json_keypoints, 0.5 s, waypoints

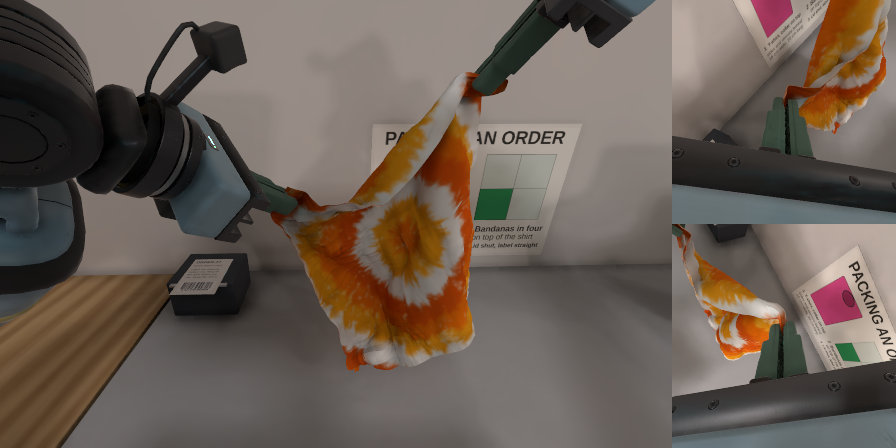R 575 -149 404, 60 34 -72, 80 -26 54, 2. L 557 59 283, 70 -49 -52, -71 -53 -46, 2. Base. Head 0 24. Camera 251 0 392, 91 0 -41, 0 -100 0
{"right": {"points": [503.4, -189.5, 490.8, 566.5, -145.9, 397.9, 584.4, -151.6, 410.0]}, "left": {"points": [472.8, 117.3, 345.1, 549.1, 52.7, 277.9, 564.6, 64.3, 287.9]}, "base": [0.0, 0.0, 0.000], "head": [0.000, 0.421]}

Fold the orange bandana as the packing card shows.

{"right": {"points": [505.1, -194.3, 483.3, 565.6, -150.8, 388.5, 585.3, -156.7, 401.5]}, "left": {"points": [491.3, 142.7, 391.7, 556.8, 76.1, 315.6, 573.0, 85.2, 324.4]}, "base": [0.0, -0.1, 0.000]}
